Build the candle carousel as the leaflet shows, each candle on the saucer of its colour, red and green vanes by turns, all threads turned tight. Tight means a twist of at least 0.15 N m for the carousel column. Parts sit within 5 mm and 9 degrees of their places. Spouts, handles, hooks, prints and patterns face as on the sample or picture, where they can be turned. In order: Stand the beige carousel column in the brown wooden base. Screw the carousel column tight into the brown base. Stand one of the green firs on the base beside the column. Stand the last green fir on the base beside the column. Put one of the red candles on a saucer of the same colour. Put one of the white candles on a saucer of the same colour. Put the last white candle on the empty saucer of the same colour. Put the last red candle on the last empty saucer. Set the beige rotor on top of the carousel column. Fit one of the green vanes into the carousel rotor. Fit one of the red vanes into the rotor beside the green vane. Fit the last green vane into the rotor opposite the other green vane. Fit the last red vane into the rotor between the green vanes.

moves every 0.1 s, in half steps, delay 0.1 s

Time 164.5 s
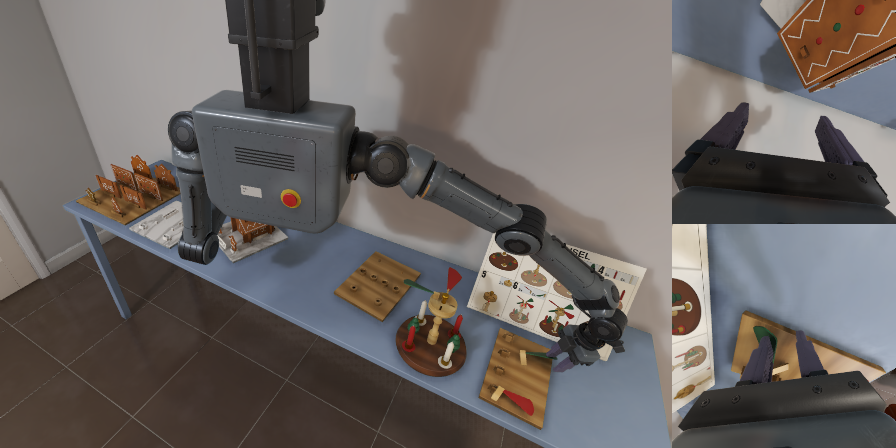C536 R665735408482598511504512401034e609625420 L443691566514583555403500525094e404679461

hold
R502500498496500500500
R502502498494500500500
R502502498494500502500
R500502498494500502500
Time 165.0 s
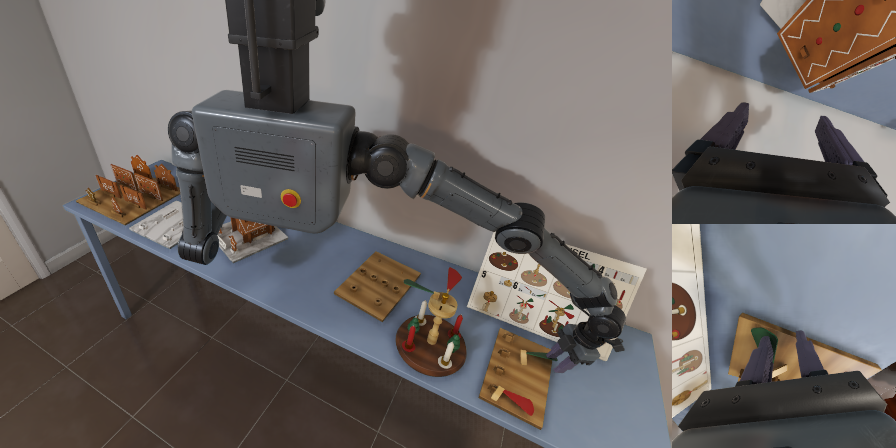C536 R665735407481598507504508400034e610625422 L443691566514583555403500525094e404679461

R500502498494500502500
R500502498494500502500
R500502500494498502500
hold
R502500500496500502500
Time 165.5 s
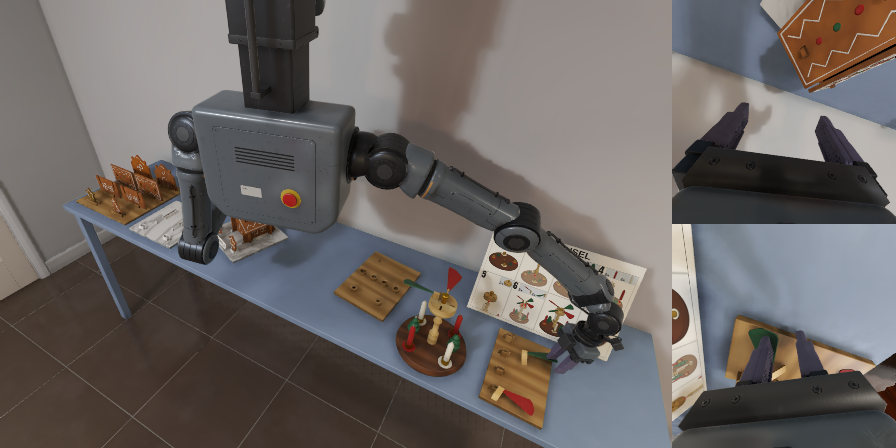C536 R666735407480598502505503400034e610627425 L443691566514583555403500525094e404679461

R502502496494500502500
R502506496
R502506496498500500500
hold
R500496498
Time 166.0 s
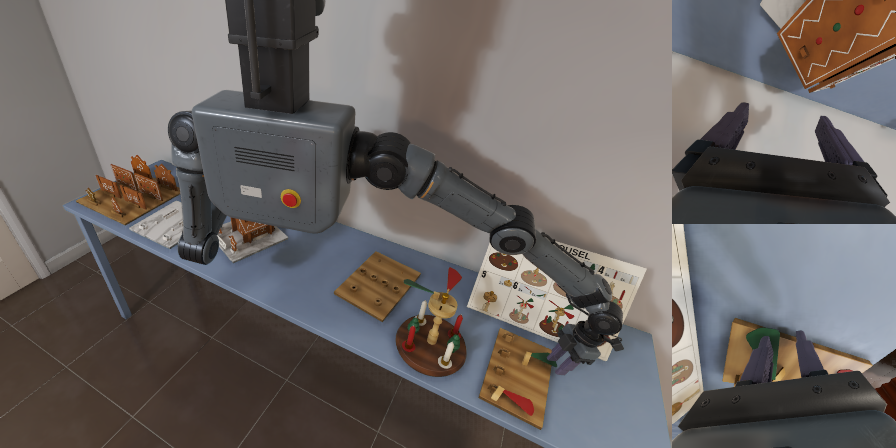C536 R666736406479598499505500400034e609630427 L443691566514583555403500525094e404679461

R502490498
R502482498
R500472500
R500460500
R500452498
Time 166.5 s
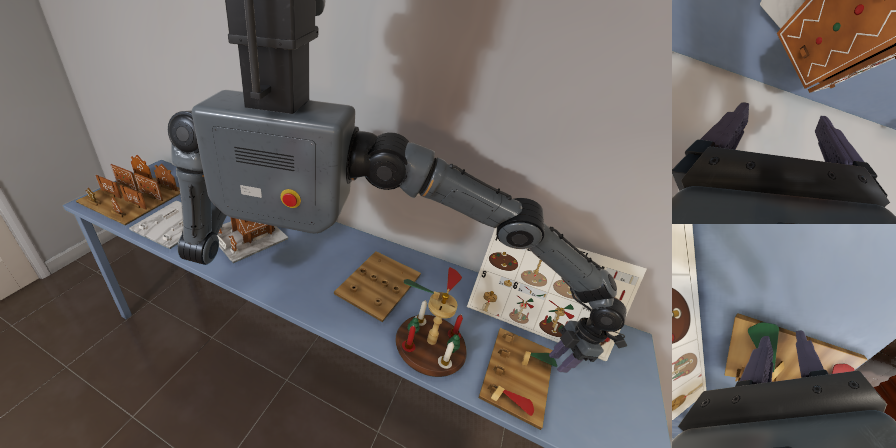C536 R666730406479598499505500400034e612620424 L443691566514583555403500525094e404679461

R500458502
R500478504
hold
hold
hold
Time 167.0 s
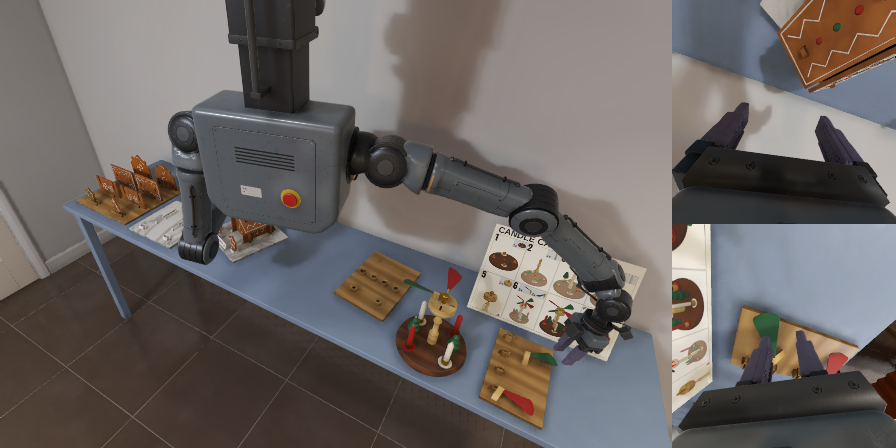C536 R666724406479598499505500400034e613613422 L443691566514583555403500525094e404679461

hold
hold
hold
hold
hold
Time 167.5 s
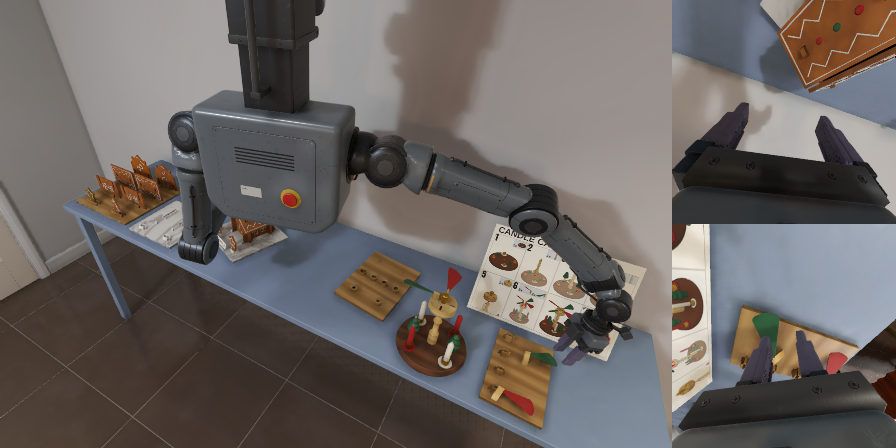C536 R666724406479598499505500400034e613613422 L443691566514583555403500525094e404679461

R500496500 L500498500
R500486500e500490498 L500488500e504488496
R500474498e498478500 L500474500e502472498
R500462500e500462500 L500462500e500460498
R498452502e502448496 L500452500e512460499
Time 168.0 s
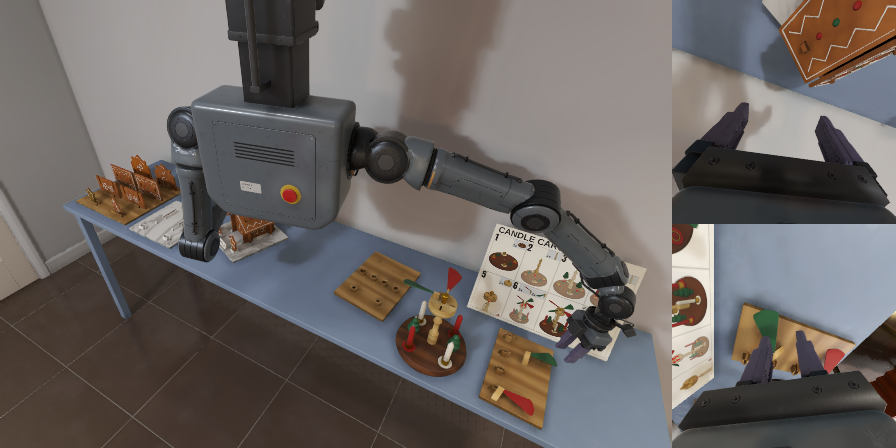C536 R666719406479598499505500400034e613607422 L443685566514583555403500525094e405674461

R500450500e502446496 L500450500e520462497
R500456498e500454498 L500456500e510462499
R498462500e500460500 L500462500e500460500
R498462500e500462500 L498462500e496460500
R500462502e500462500 L500462500e498460500
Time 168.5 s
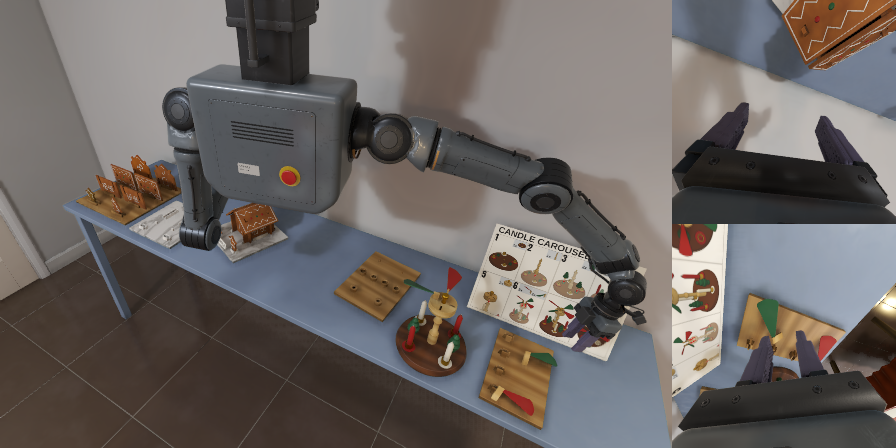C536 R666706406479598499505500400034e613594421 L443673566514583555403500525094e408663460

R500460500e500460500 L502462500e498460500
R500462500e500462500 L500462502e496460500
R500462500e500462500 L500462500e498460498
R500462500e500460500 L500460500e502460498
R500460498e500460500 L500460500e500460500
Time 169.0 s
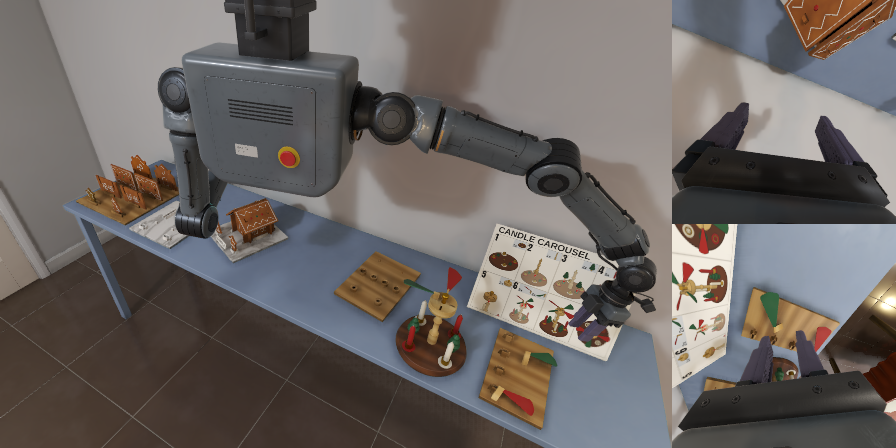C536 R666695406479598499505500400034e613583421 L443662566514583555403500525094e408652460

R498464500e500466500 L500464500e492460500
R498474500e498480504 L500474500e476458501
R500488500 L500488500e480474501
hold
hold
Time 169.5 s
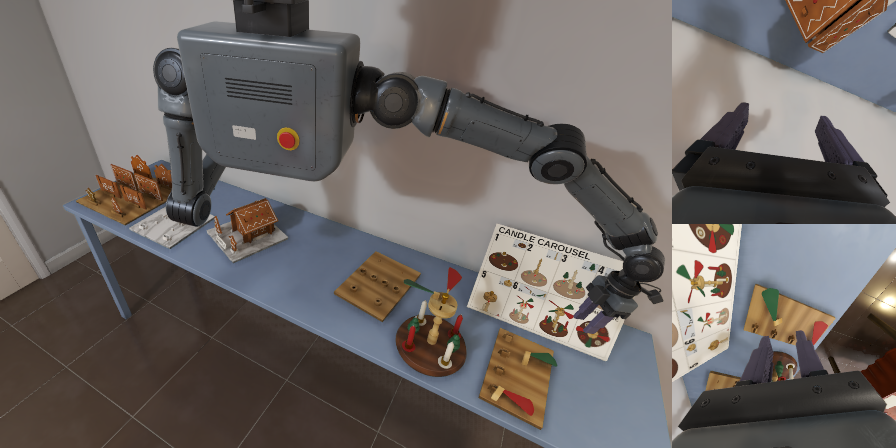C536 R666690406479598499505500400034e613579422 L443656566514583555403500525094e404644461

hold
hold
hold
B505499501
B518495505
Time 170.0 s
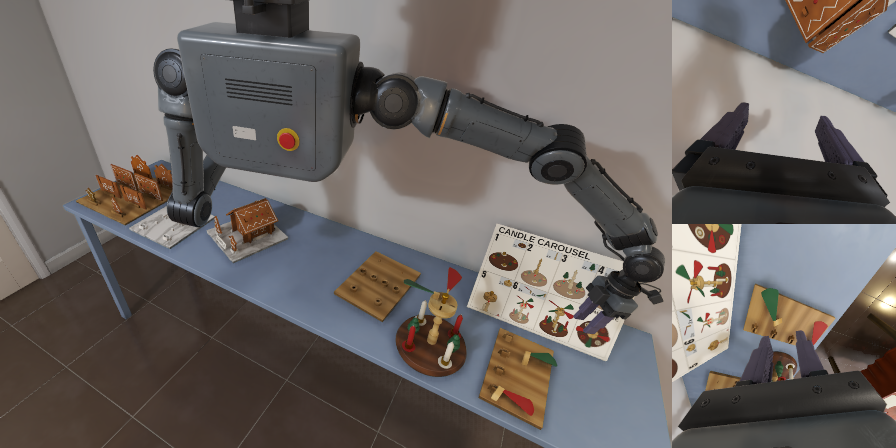C536 R667690407479598498505499400034e613578423 L443656567514583554403500525094e405645461

B533491509
B545488512
B550486514
B550487514
B543489512
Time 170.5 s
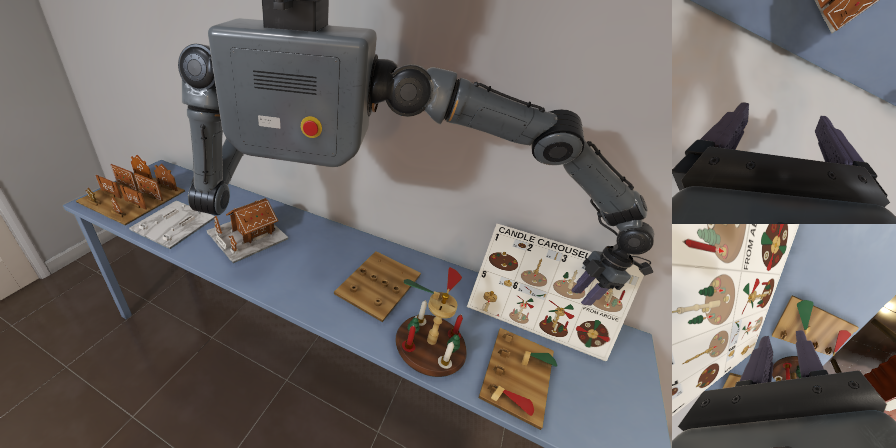C536 R682689441479598498510500401034e626578451 L451656589511582555402500520094e416645480

B531492508
B516495504
hold
hold
hold
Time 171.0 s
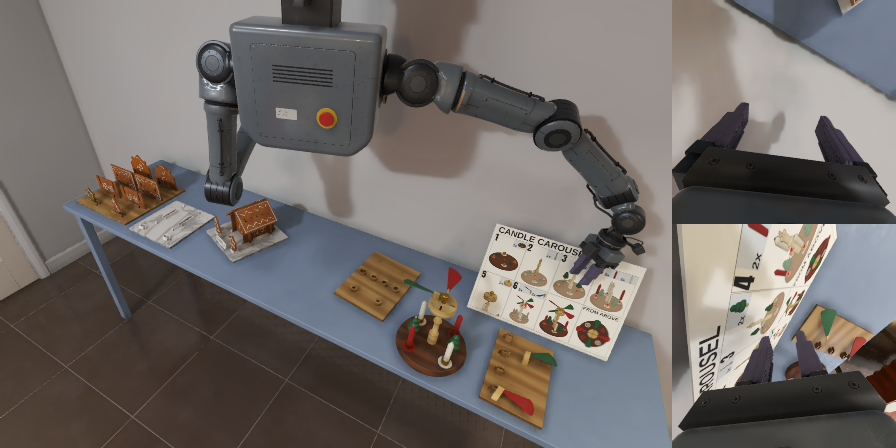C536 R685690448479598497511500401034e631578461 L452656594511583555402500519094e420645487

hold
hold
hold
R492506496498516500500
R486510493498532498500
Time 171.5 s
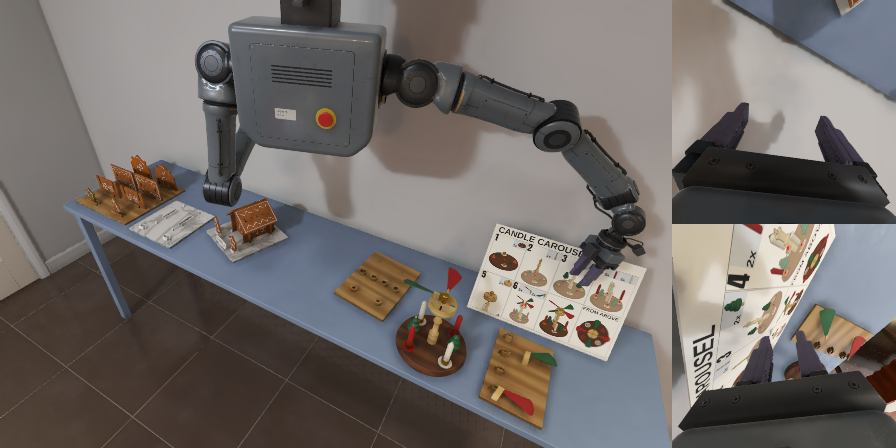C536 R684690448479598498506499400034e631579460 L452656594511583555402500519094e420645487

R482514491496542498500
R485512489494552498500
R484512491494558498500
R483512489494562498500
R482512493494564498488
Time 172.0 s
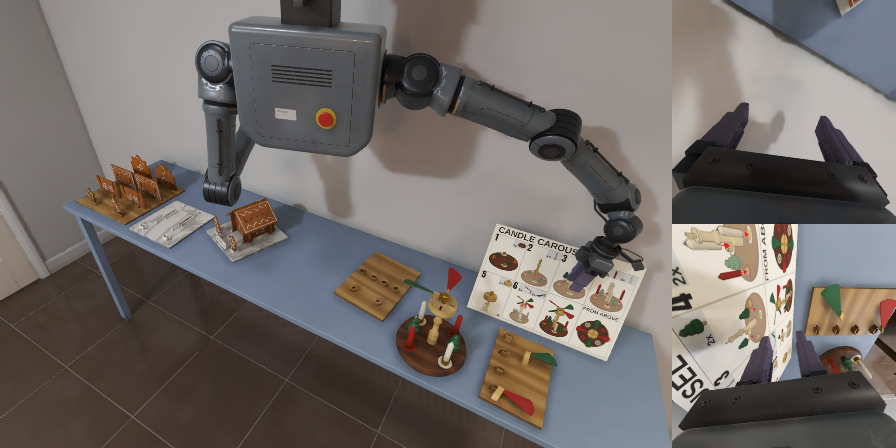C536 R680694445482598503457494410034e628583452 L452656594511583555402500519094e420645487

R484512493494566500500
R486512493494564502500
R486512495494564502500
R486510495494566502500
R486510491496564504500
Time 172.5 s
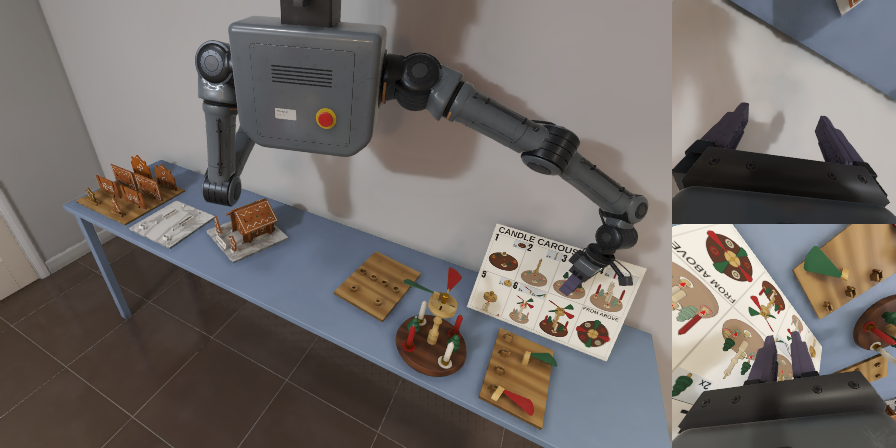C536 R675697442484598508409489459022e623589446 L452656594511583555402500519094e420645487

R486510493496564504500
R488510495496564504500
R486510491496566506500
R488510493498566506500
R488510495498564506500
